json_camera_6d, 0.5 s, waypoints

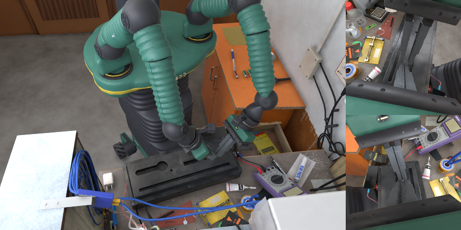R 138 141 950, 51 40 76, 38 69 -61, 13. L 171 138 966, -48 72 50, -38 -69 62, 1. Base. Camera 942, 0 -63 -77
{"right": {"position": [0.138, 0.141, 0.950], "rotation": [0.771, -0.605, -0.198, 0.384, 0.690, -0.614], "gripper": 0.013}, "left": {"position": [0.171, 0.138, 0.966], "rotation": [-0.787, -0.104, -0.608, -0.385, -0.688, 0.615], "gripper": 0.001}, "base": [0.000, 0.000, 0.000]}

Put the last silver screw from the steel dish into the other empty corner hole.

{"right": {"position": [0.142, 0.144, 0.955], "rotation": [0.771, -0.606, -0.197, 0.384, 0.689, -0.615], "gripper": 0.013}, "left": {"position": [0.171, 0.138, 0.966], "rotation": [-0.787, -0.104, -0.608, -0.385, -0.688, 0.615], "gripper": 0.000}, "base": [0.000, 0.000, 0.000]}
